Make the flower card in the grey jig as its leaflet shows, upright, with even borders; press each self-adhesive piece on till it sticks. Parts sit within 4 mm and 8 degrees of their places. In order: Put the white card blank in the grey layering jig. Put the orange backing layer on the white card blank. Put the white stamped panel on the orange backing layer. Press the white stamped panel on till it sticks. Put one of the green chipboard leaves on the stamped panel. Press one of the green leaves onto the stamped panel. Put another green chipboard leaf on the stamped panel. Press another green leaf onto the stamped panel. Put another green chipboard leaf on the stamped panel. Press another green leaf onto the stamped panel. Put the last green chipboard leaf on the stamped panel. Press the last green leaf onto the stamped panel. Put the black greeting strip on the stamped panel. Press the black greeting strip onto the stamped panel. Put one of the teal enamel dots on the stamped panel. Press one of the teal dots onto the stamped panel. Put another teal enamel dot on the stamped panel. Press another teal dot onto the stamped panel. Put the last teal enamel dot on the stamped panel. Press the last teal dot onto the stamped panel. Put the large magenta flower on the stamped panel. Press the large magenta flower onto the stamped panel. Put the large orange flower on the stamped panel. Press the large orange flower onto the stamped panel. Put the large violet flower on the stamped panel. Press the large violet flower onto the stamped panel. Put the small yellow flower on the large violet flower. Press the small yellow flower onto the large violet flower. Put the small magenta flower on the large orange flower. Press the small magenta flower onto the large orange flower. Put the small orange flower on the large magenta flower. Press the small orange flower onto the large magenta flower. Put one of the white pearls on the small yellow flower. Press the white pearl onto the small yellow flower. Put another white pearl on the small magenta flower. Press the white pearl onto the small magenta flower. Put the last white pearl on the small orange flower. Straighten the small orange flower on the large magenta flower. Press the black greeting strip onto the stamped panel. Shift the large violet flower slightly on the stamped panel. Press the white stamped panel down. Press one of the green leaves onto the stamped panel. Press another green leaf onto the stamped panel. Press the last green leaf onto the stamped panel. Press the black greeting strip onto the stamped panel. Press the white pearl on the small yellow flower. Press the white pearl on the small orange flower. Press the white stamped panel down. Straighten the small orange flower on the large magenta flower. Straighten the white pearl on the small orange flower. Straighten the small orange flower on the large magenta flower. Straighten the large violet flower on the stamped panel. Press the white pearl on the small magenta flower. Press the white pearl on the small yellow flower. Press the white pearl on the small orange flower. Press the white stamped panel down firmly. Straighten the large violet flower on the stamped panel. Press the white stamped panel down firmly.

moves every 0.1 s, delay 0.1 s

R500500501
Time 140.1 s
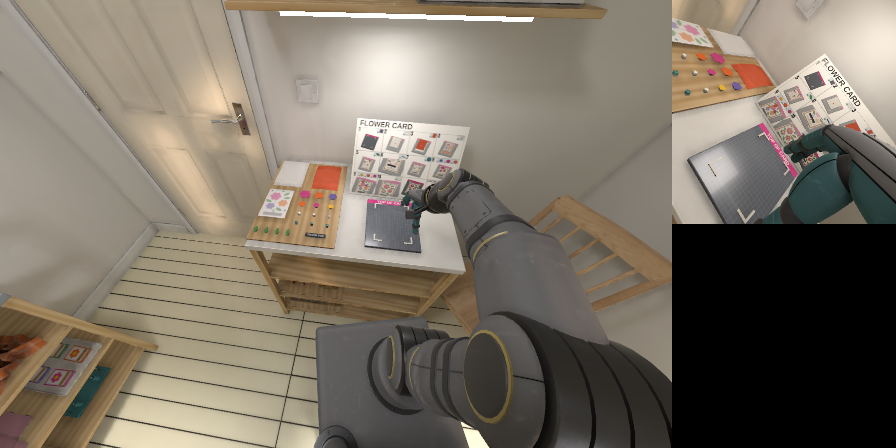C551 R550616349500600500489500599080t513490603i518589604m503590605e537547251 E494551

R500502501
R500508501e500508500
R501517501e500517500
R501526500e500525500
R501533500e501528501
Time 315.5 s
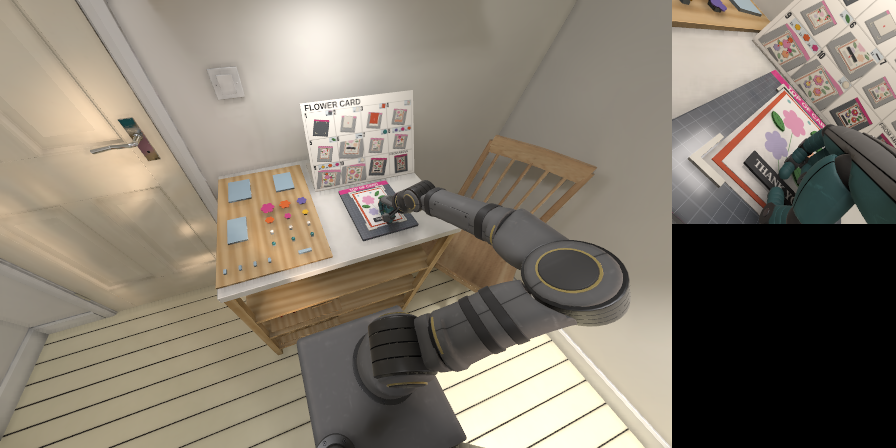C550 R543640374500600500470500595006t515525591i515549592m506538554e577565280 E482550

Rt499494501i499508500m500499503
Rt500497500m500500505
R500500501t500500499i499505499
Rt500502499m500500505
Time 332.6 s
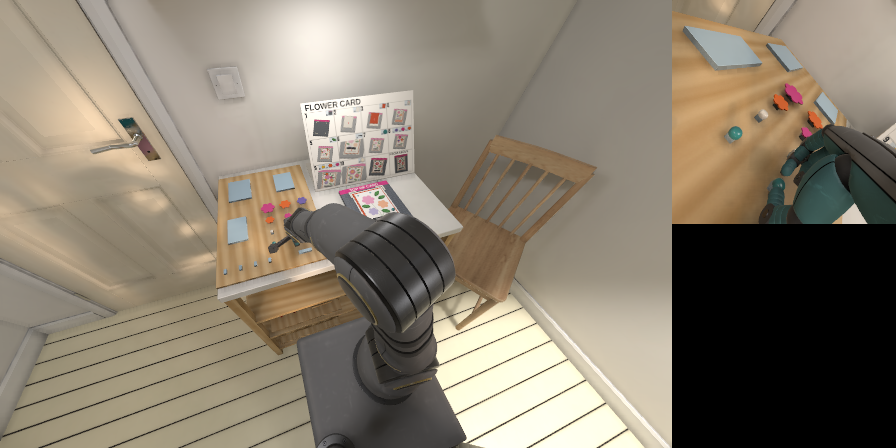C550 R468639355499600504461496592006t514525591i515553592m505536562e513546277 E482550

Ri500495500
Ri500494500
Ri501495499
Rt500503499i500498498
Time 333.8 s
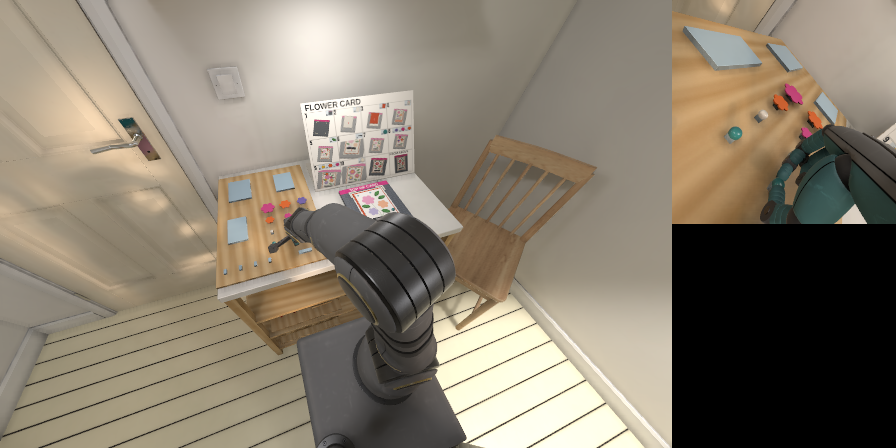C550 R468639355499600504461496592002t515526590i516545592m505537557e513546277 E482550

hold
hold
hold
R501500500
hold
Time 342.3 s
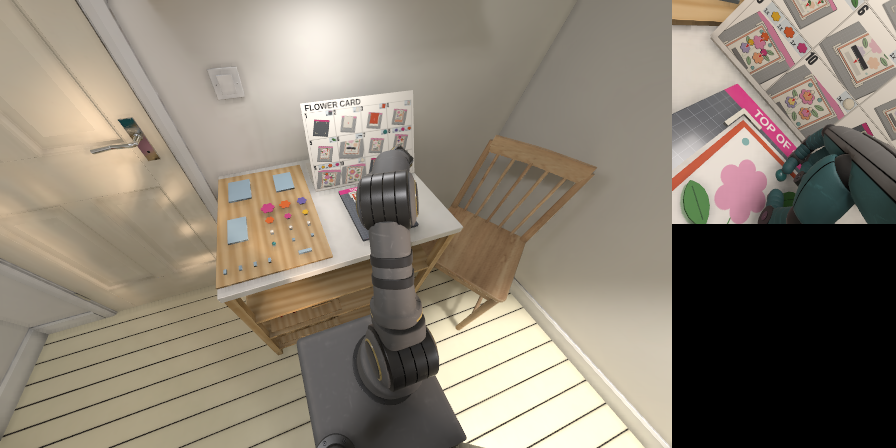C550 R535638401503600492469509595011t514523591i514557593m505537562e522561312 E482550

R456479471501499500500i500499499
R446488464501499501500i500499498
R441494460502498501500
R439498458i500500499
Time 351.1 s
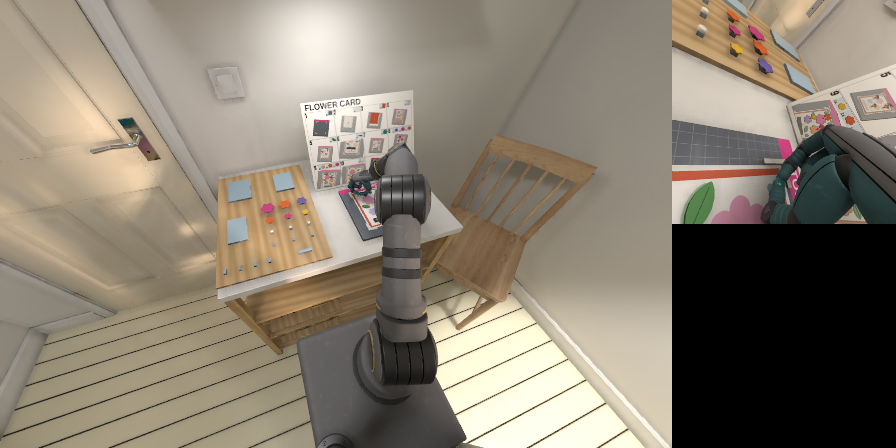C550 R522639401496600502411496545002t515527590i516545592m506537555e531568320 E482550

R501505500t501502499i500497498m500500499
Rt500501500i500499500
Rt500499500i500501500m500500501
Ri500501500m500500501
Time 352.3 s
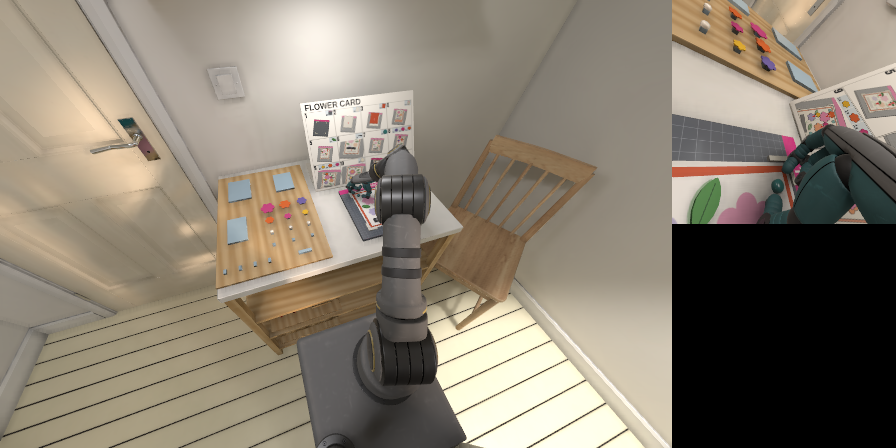C550 R522640401496600502411496545015t514518590i515556592m506537559e531568320 E482550

R500489500
R500489500t501502501
Rt501505500
R500496500t501505500
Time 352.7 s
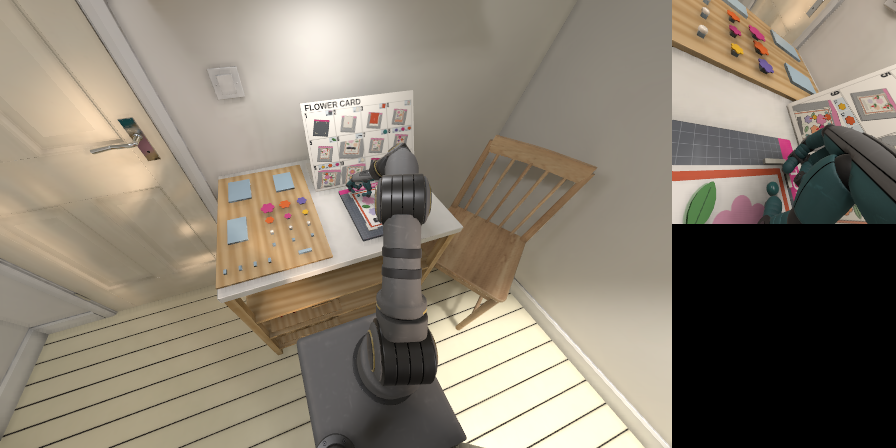C550 R522638401496600502411496545017t513517591i515556592m506537562e531567319 E482550

hold
Rt500502500
hold
R501500500500500499500
R506500498498500495500
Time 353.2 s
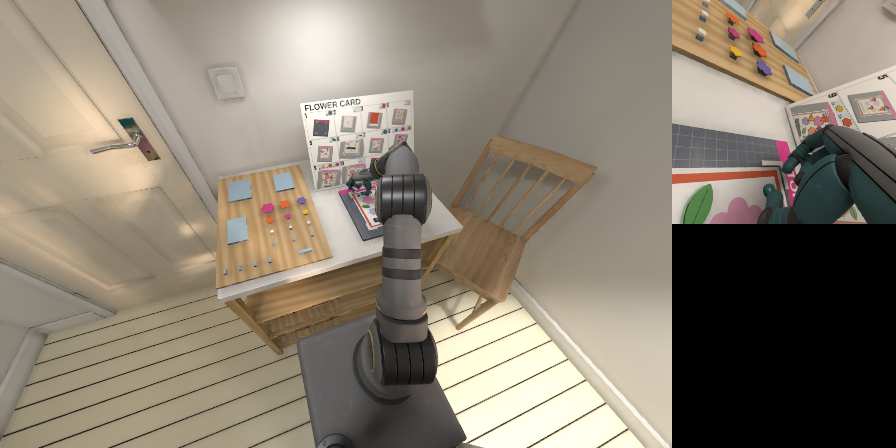C550 R522637401496600502411496545011t514522591i515556592m506537562e531567319 E482550

R511501496496500491500
R512502495495500490500
R510504496496500491500
R506506498
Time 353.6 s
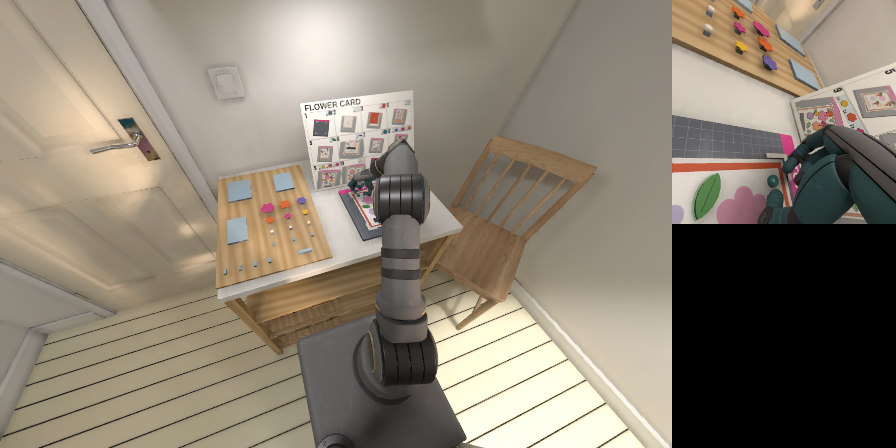C550 R525637400503600499411503545011t514523591i515556592m506537562e530567319 E482550

R503507499
R501506499499500499500
hold
hold
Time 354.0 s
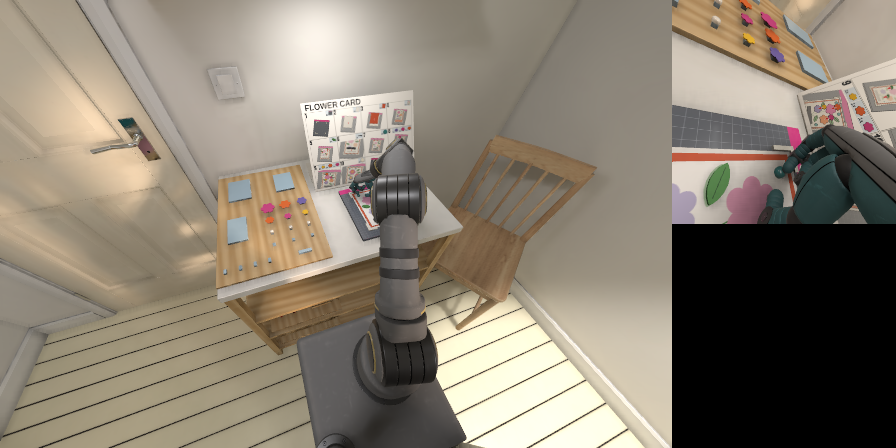C550 R524638402507600497411508545011t514523591i515556591m506537562e528566322 E482550

hold
R501503500i499500502
R500501500t500496500i499504502
R495489499t499490500i498512502
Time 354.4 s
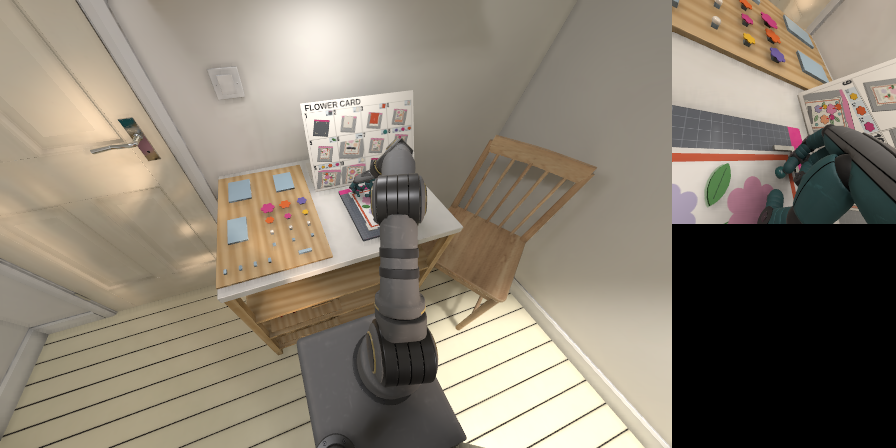C550 R524638402507600497411508545011t514523591i515556590m506537562e528567322 E482550

R486477497t498487501i497519501
R466474494500498500500i497517500
R449479491500496501500i499506499e480487486
R436489488501494502500i501498500e476489487
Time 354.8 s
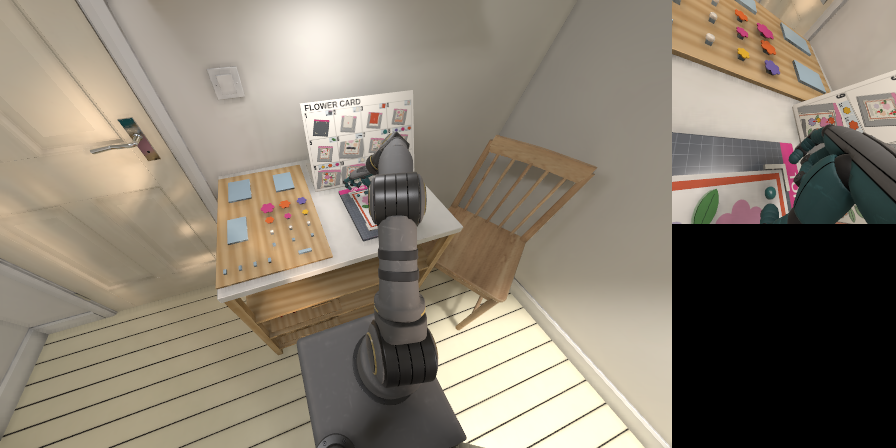C550 R520633398508600496411508544032t513510592i512574592m506537562e528565317 E482550

R430495487501493502500
R428497486501493503500
R427499486501493503500i500499500
R427499486500493503500
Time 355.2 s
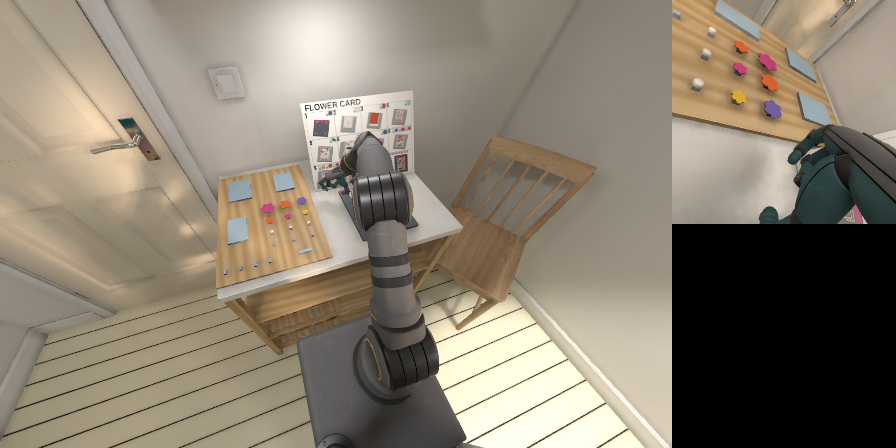C550 R497631397506600498407506537031t512509592i513570592m506537562e519561316 E482550

R426500487500493502500
R427500487501493502500
R427500486501493503500
R427499487501493503500
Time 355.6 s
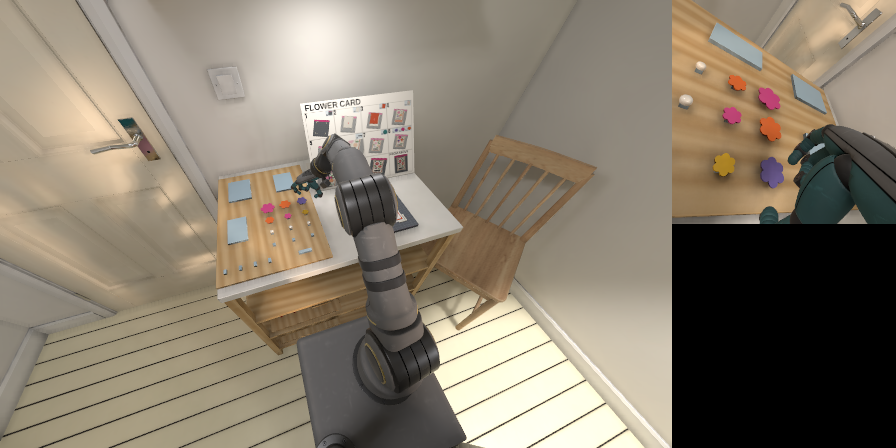C550 R473631393504600499405504530031t512509592i513570592m506537562e512562314 E482550

R427500486501493503500
R428505487501494503500
R433510487501495502500
R452510491
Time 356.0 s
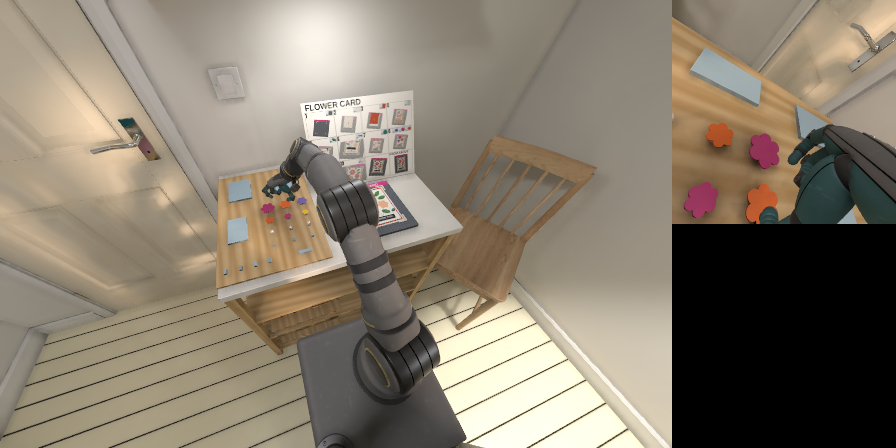C550 R450631389501600500403501523031t512509592i513570592m506537562e505565315 E482550

R472506495
R489502498
hold
hold
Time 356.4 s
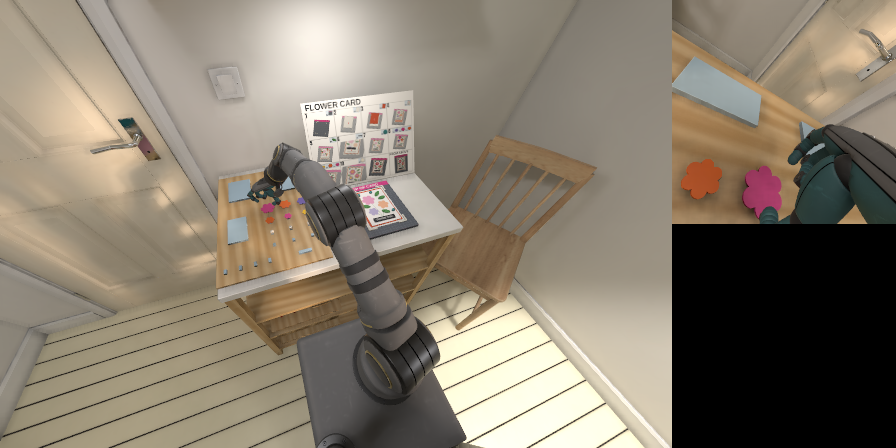C550 R441634387501600500402501521031t512509592i513570592m506537562e500569316 E482550

hold
R501507500e497502500
R502514500e497504501
R501517500e497505502
R501514500e498504502
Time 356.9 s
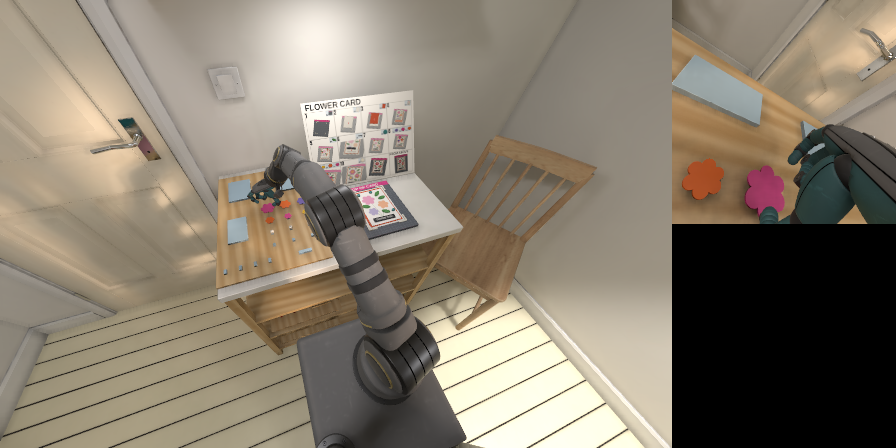C550 R441635387500600500402500521031t512509592i513570592m506537562e500570316 E482550

R501509500
hold
hold
Rt501502499i500497499
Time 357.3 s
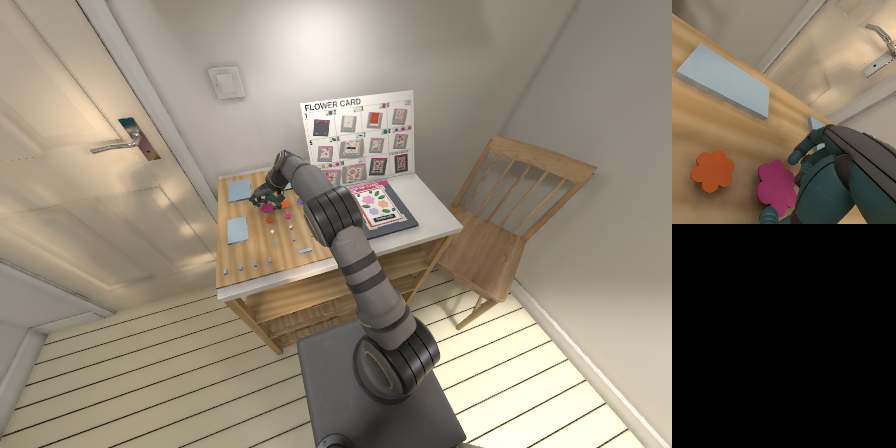C550 R441639387500600500402500521031t512509592i513570592m506537562e499570316 E482550

Rt501504499i500495499
hold
Rt501506499i501495500
Rt500500499i501495501
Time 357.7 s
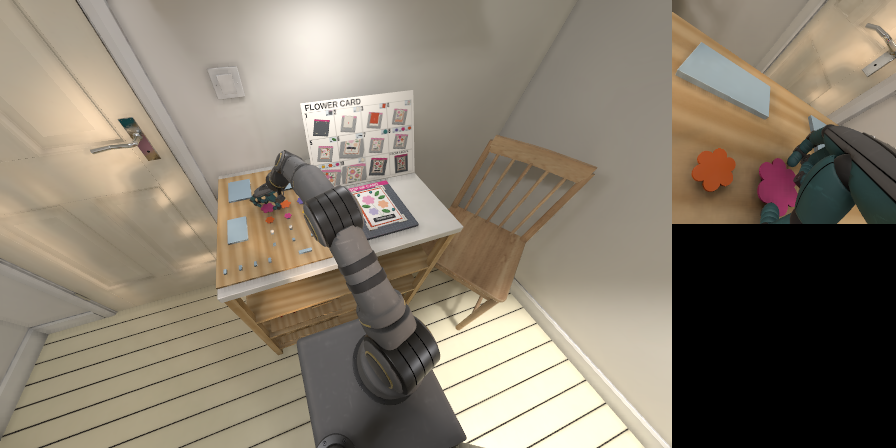C550 R441639387500600500402500521027t513512591i513566591m506537562e499570316 E482550

Rt500499500i501495500
Ri500495500
Rt500501500i500499499
Rt500502500i500499499m500500498
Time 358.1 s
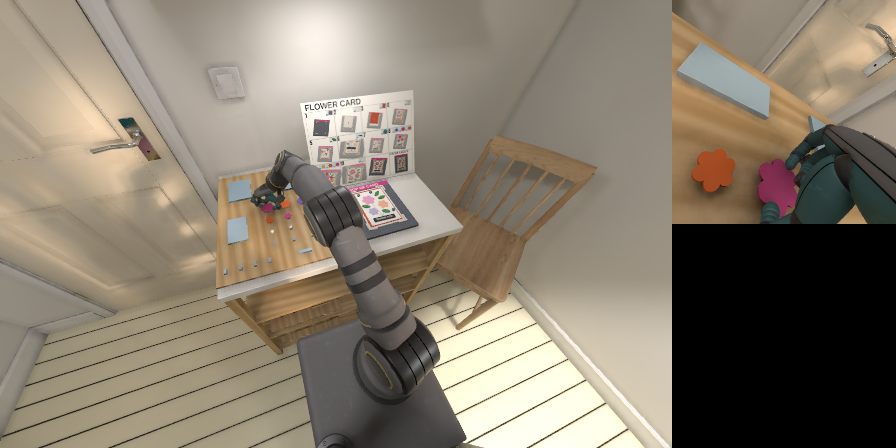C550 R441639387500600500402500521024t513512591i514561592m506537562e499570316 E482550

Rm500500497
Rt499503500i500497500
Rm500500497
hold
hold
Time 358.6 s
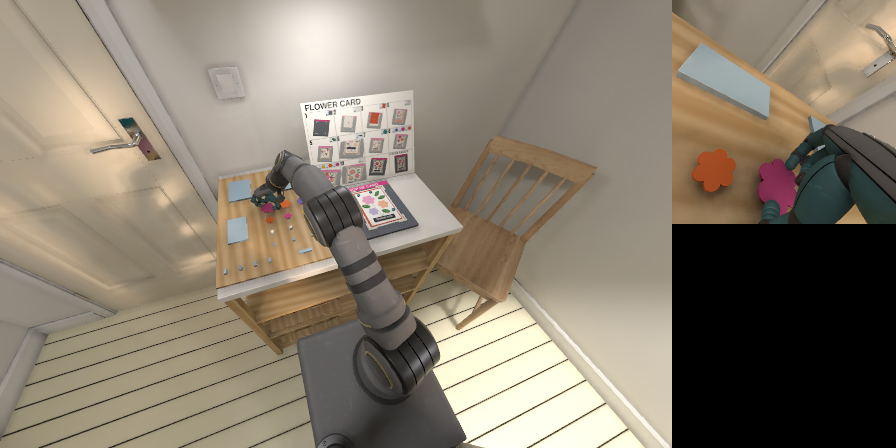C550 R441639387500600500402500521022t513514591i514561591m506537559e499570316 E482550

R500497501t500502499m500500499
R500493501i501496499m500500499
R500489501t500503499m500500498
R504487500t500502499
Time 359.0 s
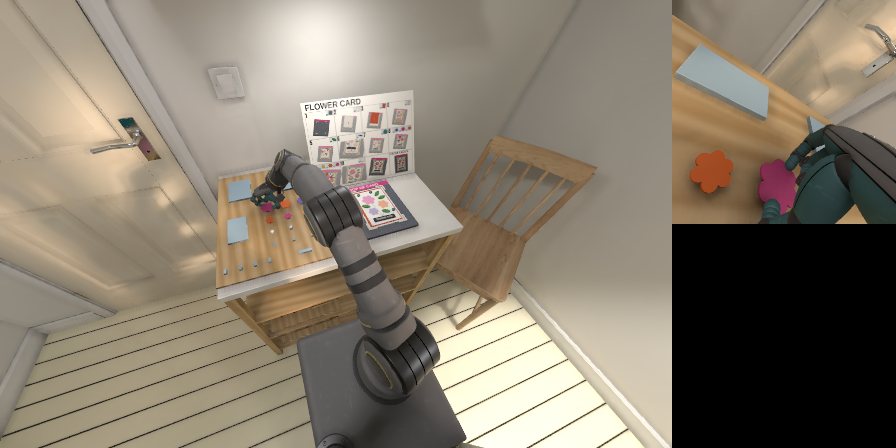C550 R441638387500600500402500521022t514515591i514561592m506537557e499570316 E482550

R519484502
R537482505m500500501
R554485507
R565490509
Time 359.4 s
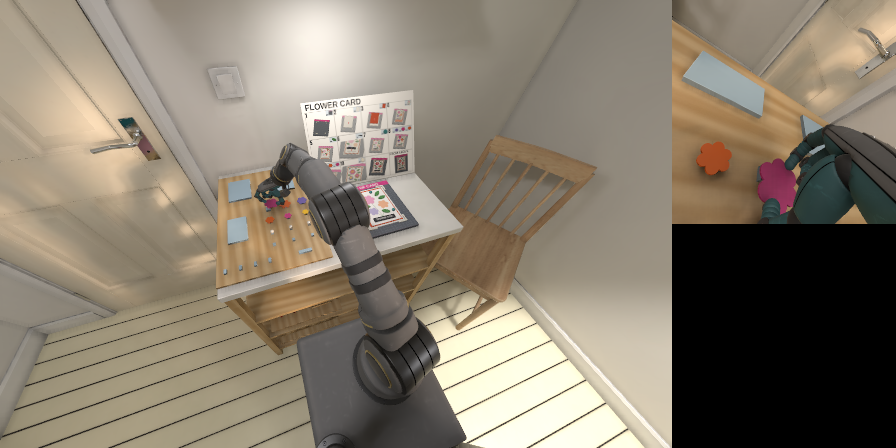C550 R447633388500600500402500521021t514515591i514561592m506537556e502568315 E482550

R570495509
R572498509500499500500
R573499508
R573500509e523496503
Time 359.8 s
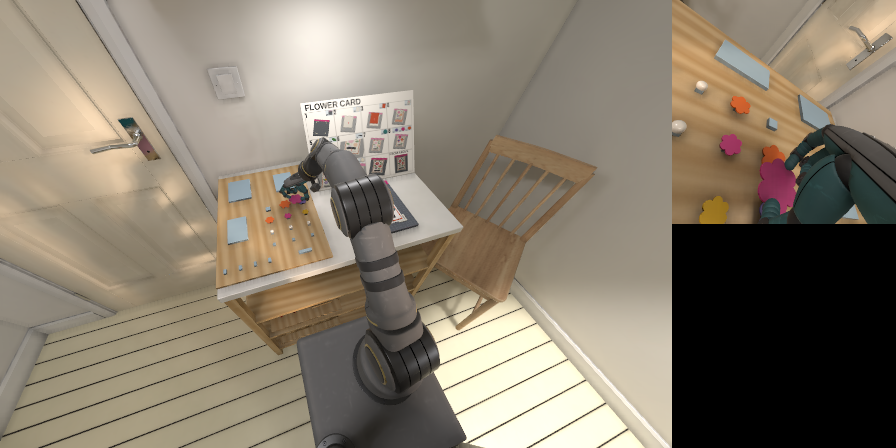C550 R469631391500600501402500521022t514515591i514561592m506537557e511563315 E482550

R573500509e521498505
R572500509
R572499509
R573500509
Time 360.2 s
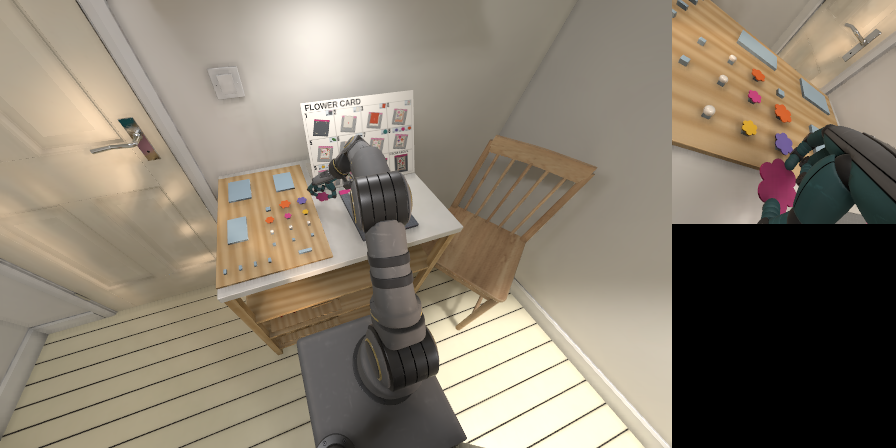C550 R492631393500600501402500520022t514515591i514561592m506537557e518561316 E482550

R573500509499499500500
R572501509
R571507509
R566513508
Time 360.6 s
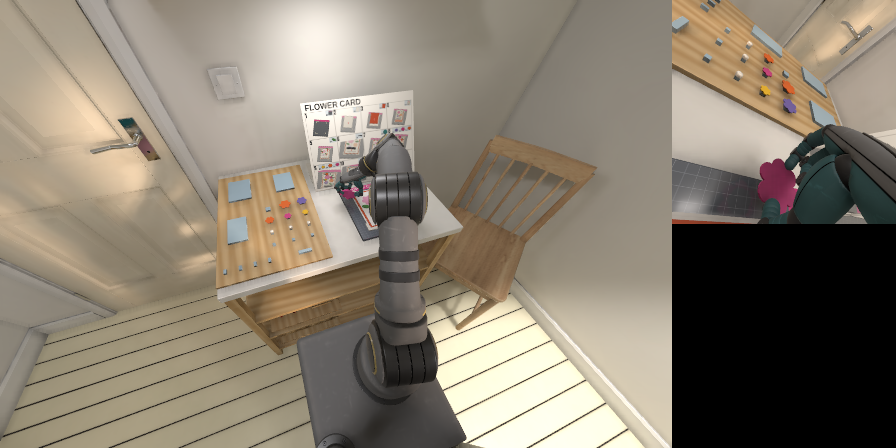C550 R514632396500600500402500520022t514515591i514561592m506537557e526564319 E482550

R548512506
R527508503
R511503501
hold
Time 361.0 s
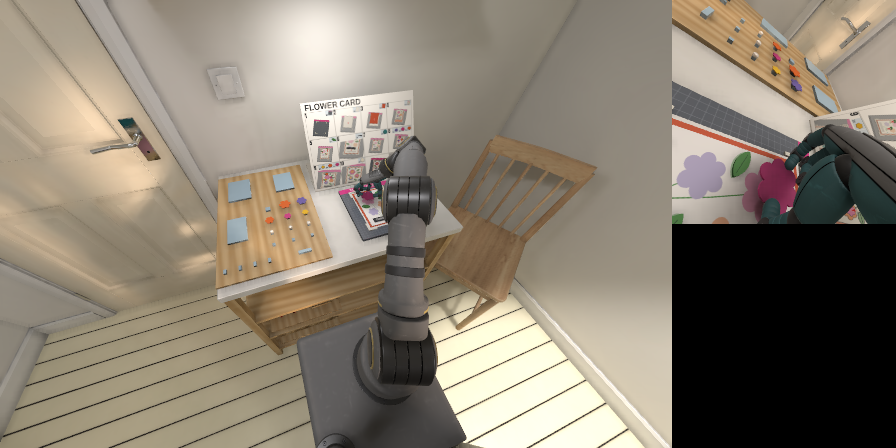C550 R530636395500600500402500520022t514515591i514561592m506537557e535569321 E482550

hold
hold
R500505500
R500510500
R500512500
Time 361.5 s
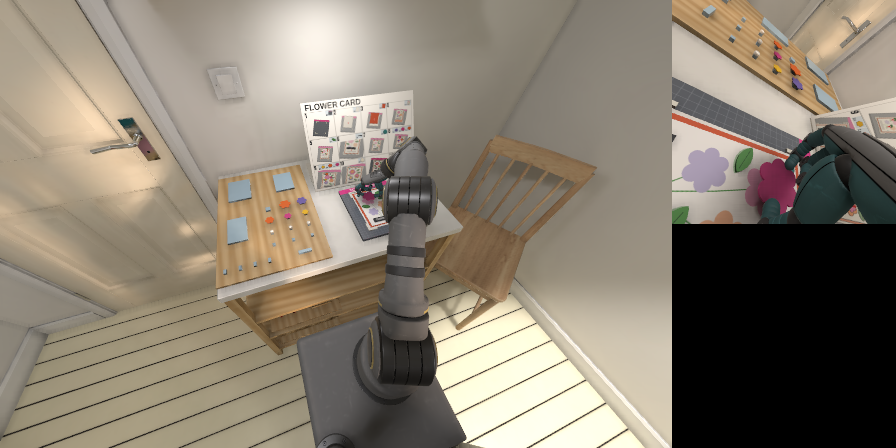C550 R531636395500600500402500520022t514515591i514561592m506537557e535570321 E482550

R500510500t499501499i500497499
Rt500501500i500499500
Rt500499500i500501500
Rt500498500
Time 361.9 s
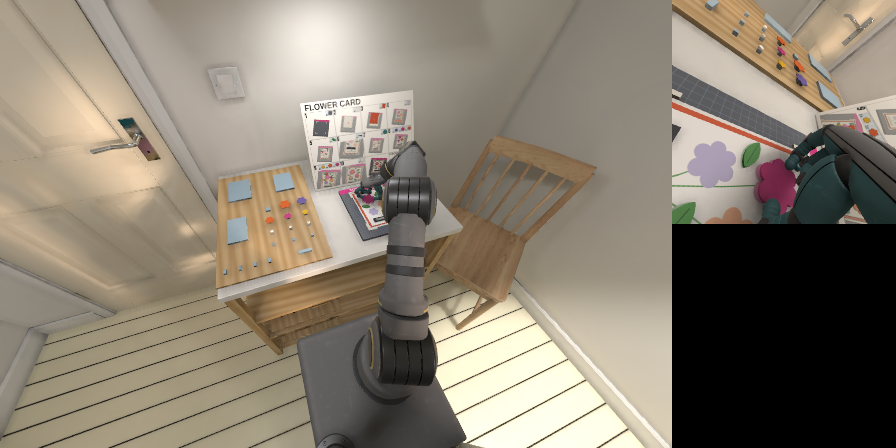C550 R531640395500600500402500520022t513515591i514561592m506537557e535571322 E482550

Rt500497500i500502500
Rt500497500i500503500
Rt499495501i499507500m500500501
Rt499497500m500500503
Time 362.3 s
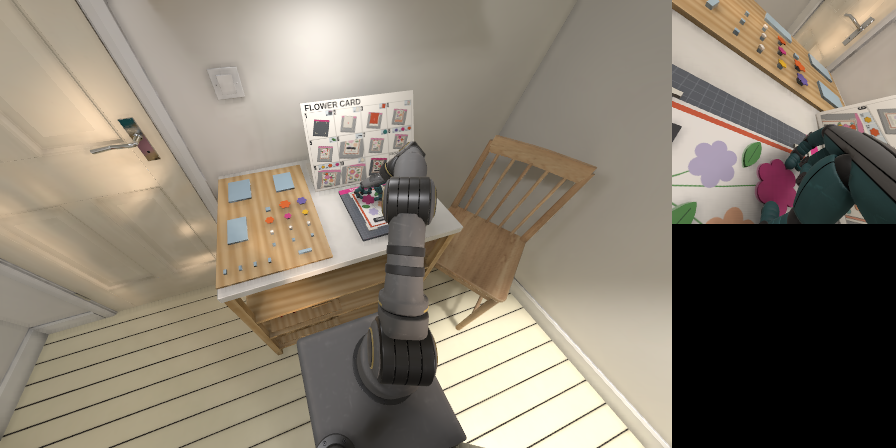C550 R531640395500600500402500520024t514513591i514563592m506537557e535571322 E482550

Ri499505499m500500504
Rm500500504
hold
hold
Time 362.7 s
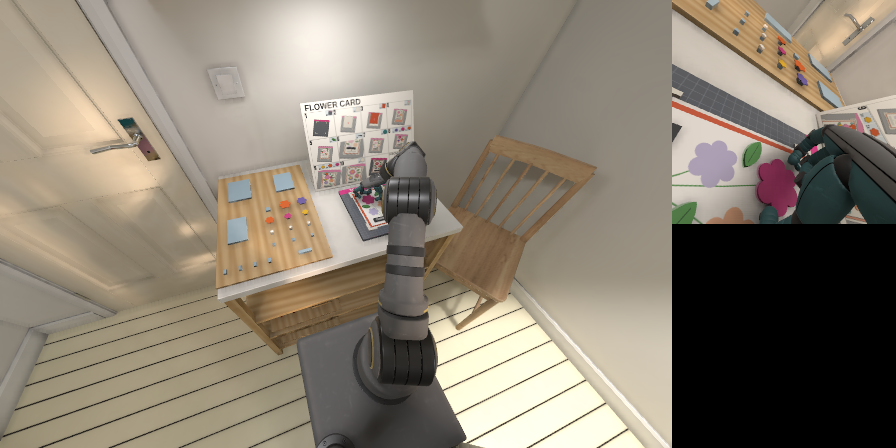C550 R531640395500600500402500520031t513509591i513570591m506537561e535571322 E482550

R505496499500500498500
R510492498500500496500m500500501
R517493497499500494500
R521496496498500493500
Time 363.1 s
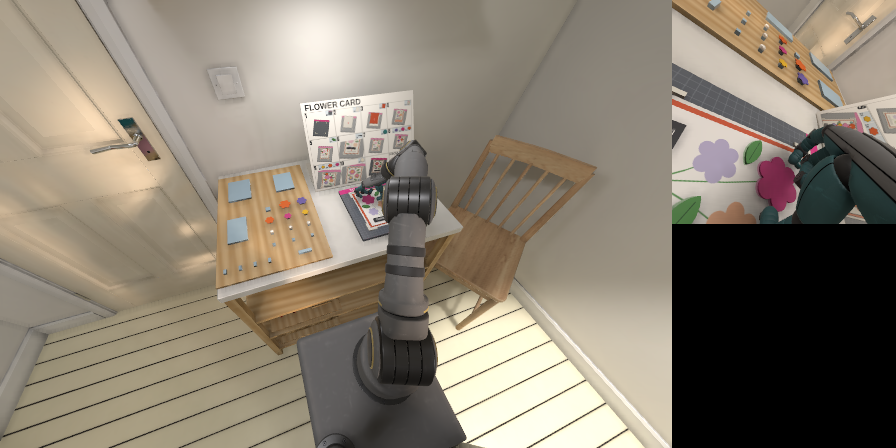C550 R533639395502600500402502520031t513509591i513570591m506537562e535570322 E482550

R518502497498500494500
R512507498499500496500
hold
R503505500i500499501
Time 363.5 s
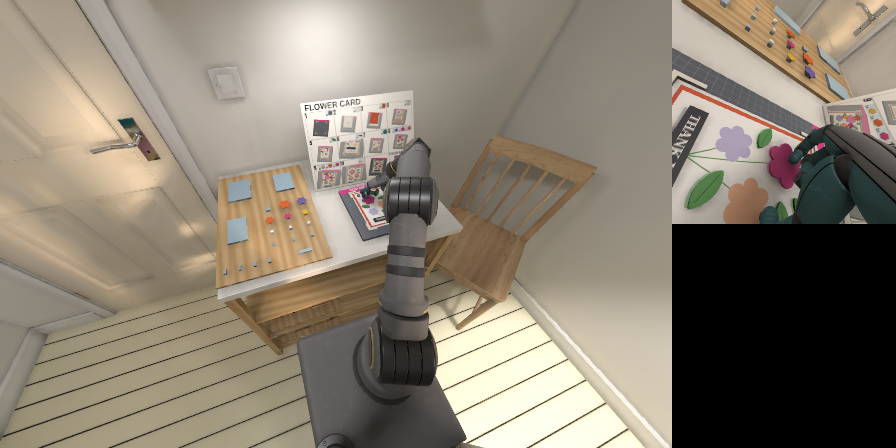C550 R538639394508600498402508520032t513509591i513571590m506537563e536570321 E482550

R502505500
hold
Ri500498502
hold
Ri500497502
hold
R501502500t500502500i500496502
R497491500i500496501m500500499
R489479499t500504500i500495500m500500497e490492494
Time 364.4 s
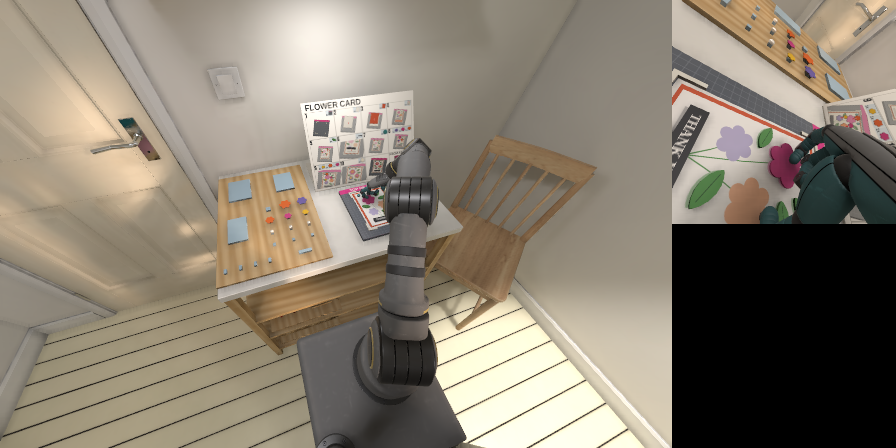C550 R536638397507600499402507520032t513509591i513570590m506537563e534569324 E482550

R470474498500500500500t501505499i501495499
R451478497t501500500i500501500m500500501
R437487496500500502500t500498500
R431494495
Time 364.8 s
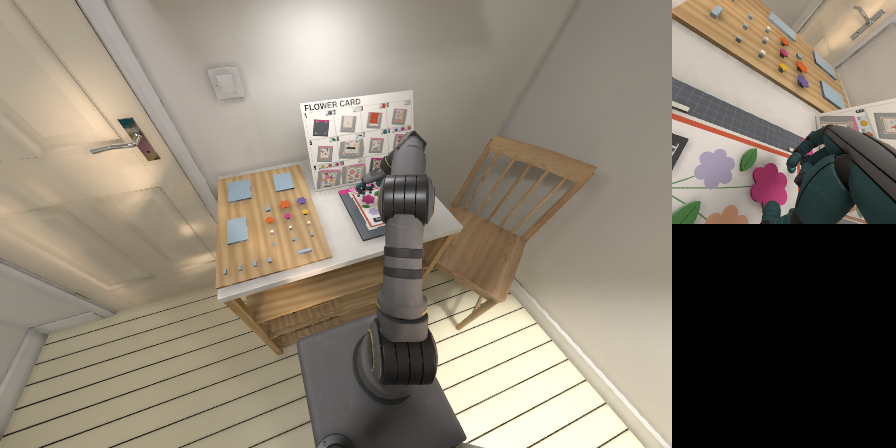C550 R531633394508600498402508520024t513514590i513565591m506537560e532567319 E482550

R429497495501500503500
R428498495
R428499495501501503500
R428500495
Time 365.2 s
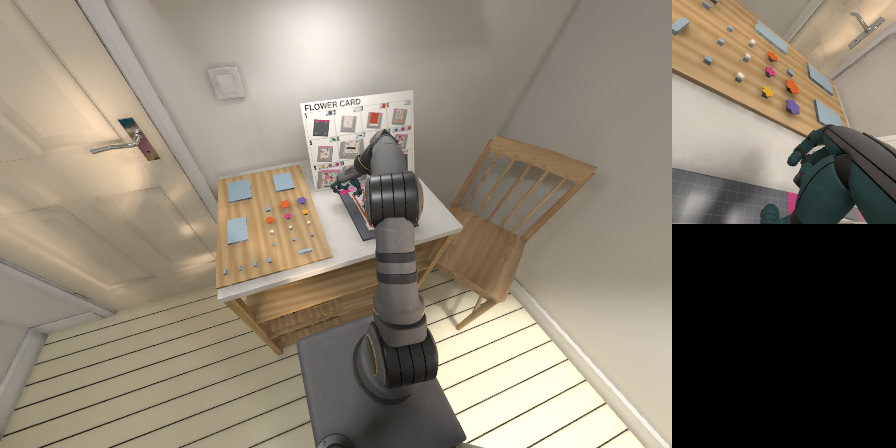C550 R510630395506600499402506520029t513511591i513568591m506537562e523563318 E482550

R428500495500501503500
R428500495501500503500
R429500495501500503500e475505497
R429501495501500503500
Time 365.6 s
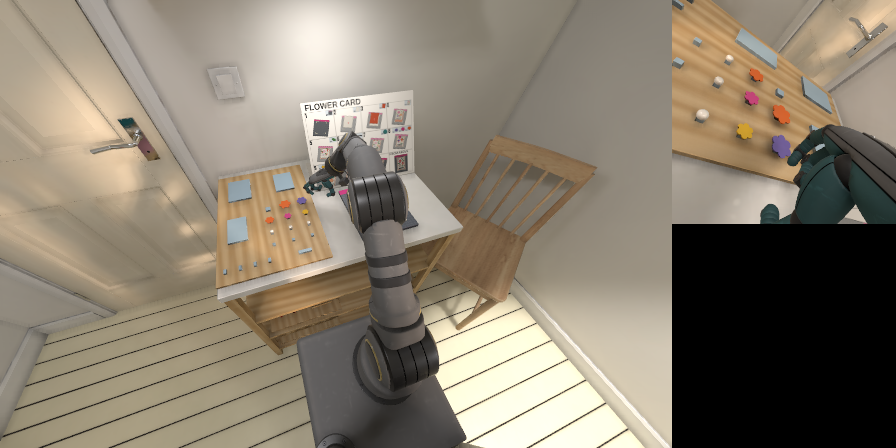C550 R484630393503600499402503521029t513511591i513568591m506537562e516562316 E482550

R430505495
R434510495
R452509497500500502500
R473506498
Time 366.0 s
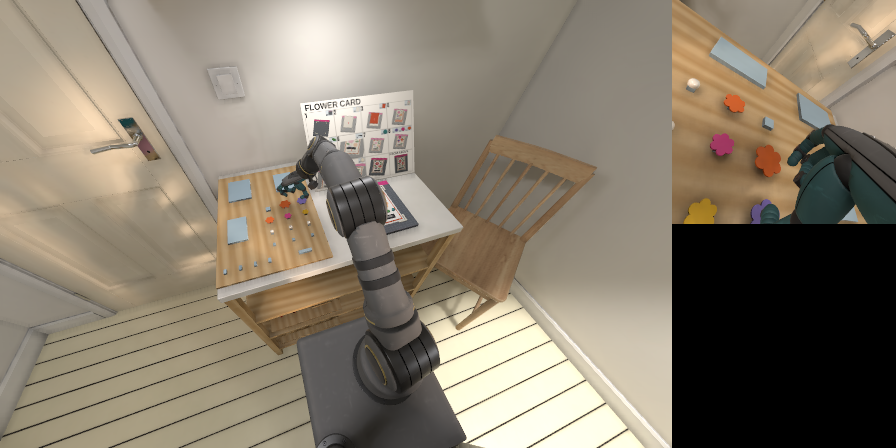C550 R462632392501600500402501521029t513511591i513568591m506537562e508566317 E482550

hold
hold
R499500500
hold
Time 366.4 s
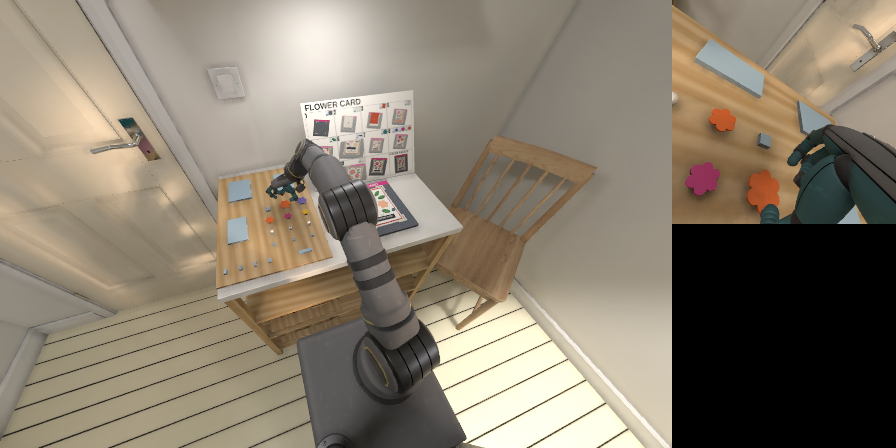C550 R455633391500600500402500521029t513511591i513568591m506537562e505568317 E482550

R500501500
R501507500
R502513501
R502515501
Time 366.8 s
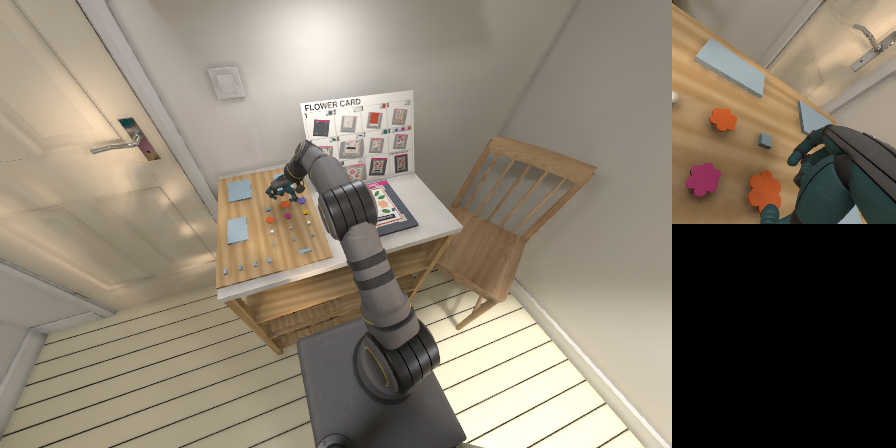C550 R455635391500600500402500521029t513511591i513568591m506537562e505568317 E482550

R501513500
R501509500
hold
hold
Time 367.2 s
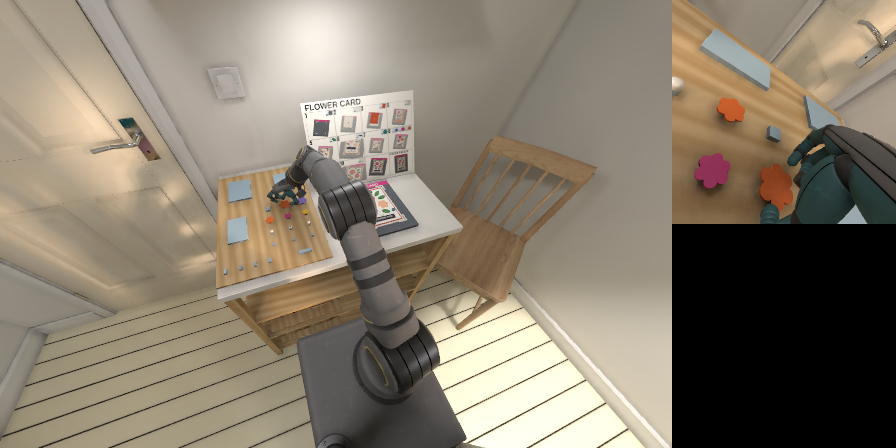C550 R455639391500600500402500521029t513511591i513568591m506537562e505569318 E482550

Rt500503500i500497500
Rt501506499i501495500
hold
Rt501504500i501495500
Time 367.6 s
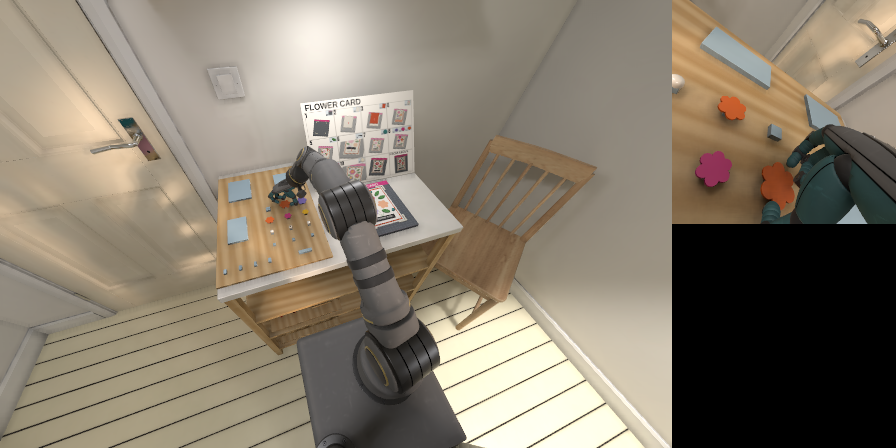C550 R455639391500600500402500521025t513513591i513565591m506537562e505569318 E482550

Rt500501500i500495500
Rt499497500i500495500
Ri500495500
Rt500497500i501495500
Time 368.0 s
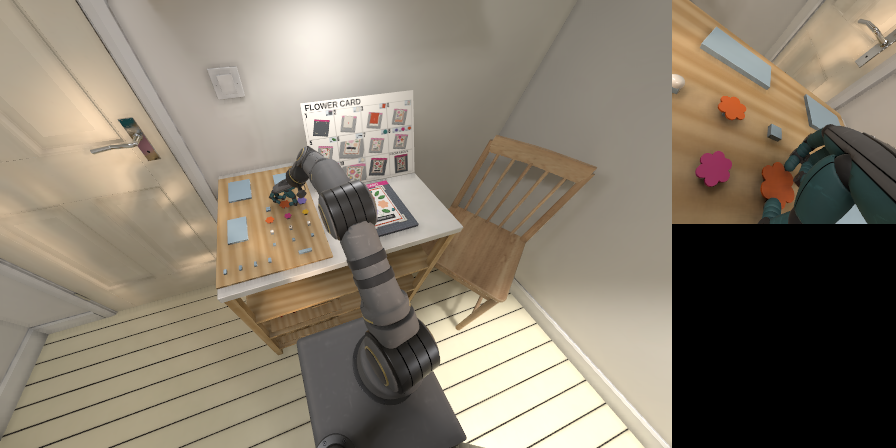C550 R455639391500600500402500521020t513515590i514559591m506537562e505569318 E482550

Rt501500500i500499500
Rt500503500i500498499m500500498
R501500500t500504500m500500497
Rt500504500i500496499
Ri500497499m500500497
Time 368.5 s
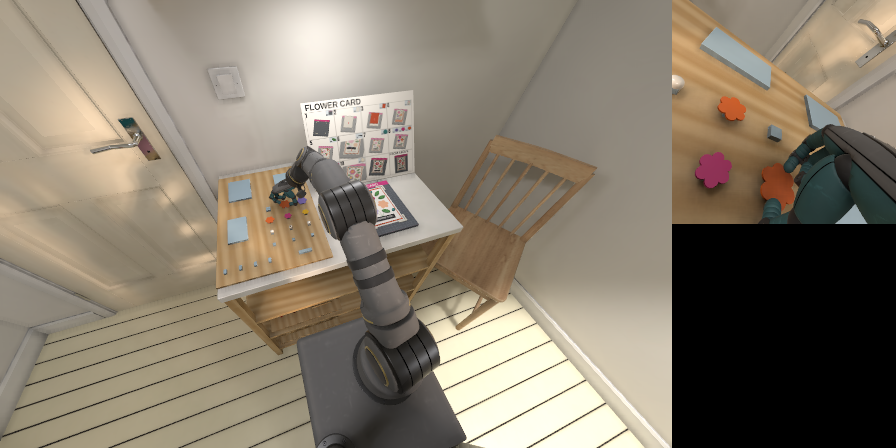C550 R455639391500600500402500521019t513516590i514557591m506537560e505569318 E482550

Rm500500497
Ri501496499
Rt500502499m500500497
Ri501495498
Rm500500498
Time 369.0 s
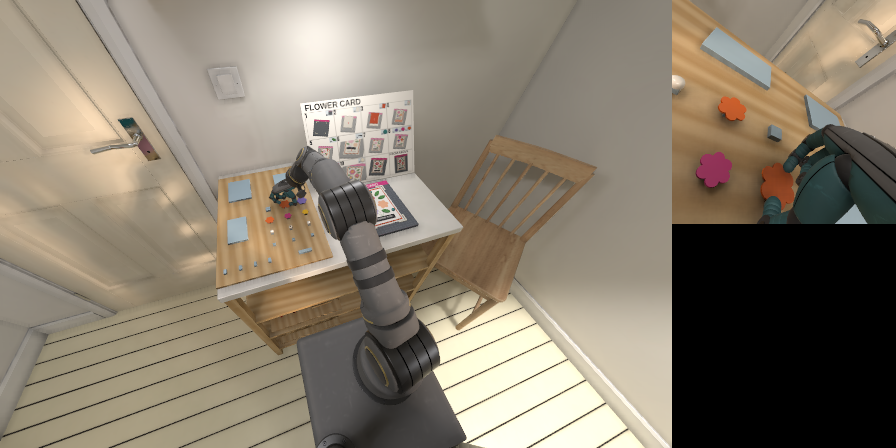C550 R455639391500600500402500521018t514517591i514558592m506537557e505569318 E482550

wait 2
R500497501
R500493501
R500490500i500496499
R504487500t499500499i500497499
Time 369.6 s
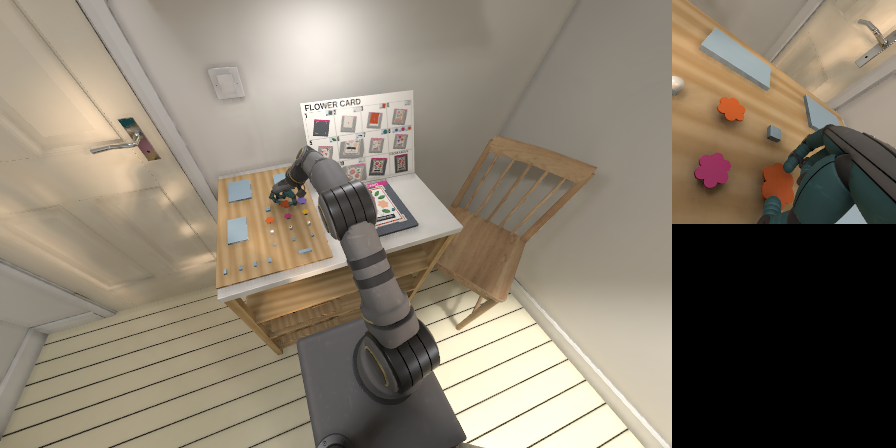C550 R455638391500600500402500521018t514517591i514557591m506537555e505569318 E482550

R518484500m500500501
R535482501
R552485501m500500502
R563490501
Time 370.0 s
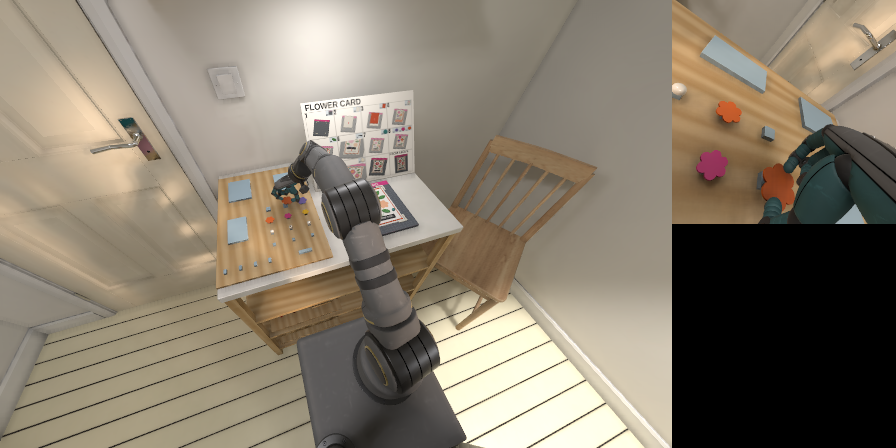C550 R459634392500600500402500521018t513516590i514557591m506537556e508566317 E482550

R568495501e522487495
R570498501
R571499501
R572500501
